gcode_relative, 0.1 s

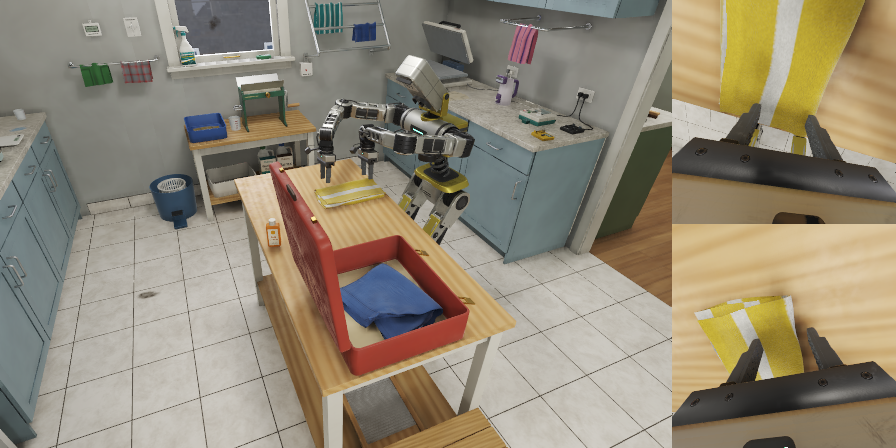R 541 -121 920, 12 14 -98, -11 -98 -16, 62. L 348 -57 920, 7 15 -99, -11 -98 -16, 63. Base. Camera 1322 1417 1818, -40 -73 -56, -88 48 -1

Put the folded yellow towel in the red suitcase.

T1 G91 G1 X0.7 Y2.9 Z-8.7 A0.1 B0.2 C-0.3 S62.4
T2 G91 G1 X0.5 Y-6.6 Z-8.7 A0.0 B0.0 C-0.2 S62.7
